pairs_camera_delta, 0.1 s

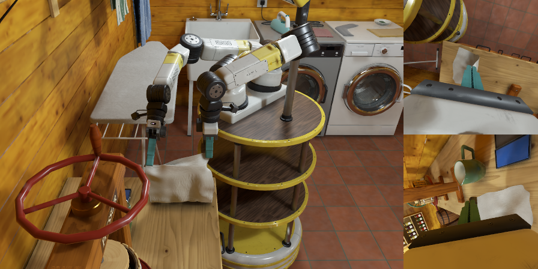R -185 101 1308, -9 96 -26, -7 25 97, 2. L 25 66 1280, -1 82 57, 2 57 -82, 2. Camera 986, 1 -85 -53

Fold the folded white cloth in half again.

R: position x=-3 y=-48 z=+6 rotation rx=+5.1 ry=+0.3 rz=-0.5 grip=+1 | L: position x=-1 y=-47 z=+6 rotation rx=+1.5 ry=+0.0 rz=-0.1 grip=+1
